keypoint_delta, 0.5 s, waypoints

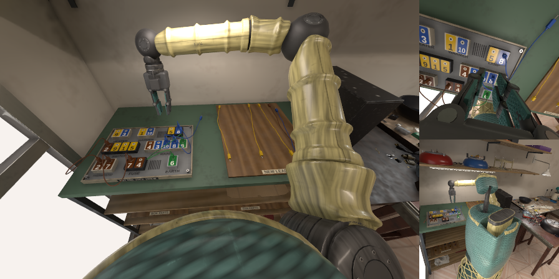R -197 343 515, 3 98 -19, 100 -2 5, 26. Base. Head -22 46. Camera 529, 0 72 69, 100 0 0

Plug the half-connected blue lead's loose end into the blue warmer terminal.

R560502516516491639516486626 B500500500 E501500
